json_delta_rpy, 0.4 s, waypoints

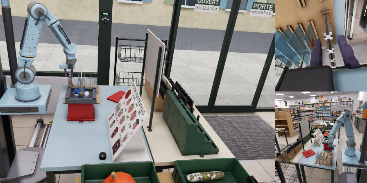R 339 112 960, 1 -1 -100, -100 4 -1, 32. Base. Camera 433 -1578 1625, 22 88 -42, 98 -20 9

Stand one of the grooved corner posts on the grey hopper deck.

{"arm": {"position": {"x": -4.3, "y": -0.5, "z": -33.8}, "rotation": {"roll": 0.1, "pitch": 0.7, "yaw": 0.5}}, "base": {"forward": 0.0, "left": -0.1, "turn_left": 0.0}}
